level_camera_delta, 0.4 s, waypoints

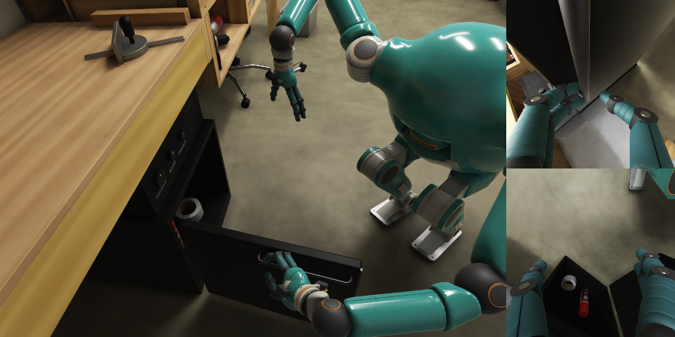R 51 643 937, 3 100 2, 56 0 -83, 126, tips 0 -75 146, 12 74 147, -12 74 147. L -29 758 407, -49 47 73, -24 74 -63, 24, tips 0 22 145, 12 -22 147, -12 -16 145. Camera 1175, -7 70 71, 100 10 0

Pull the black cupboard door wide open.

R500500500500500501500 L511464472500500500523t500510500i500489499m500485502
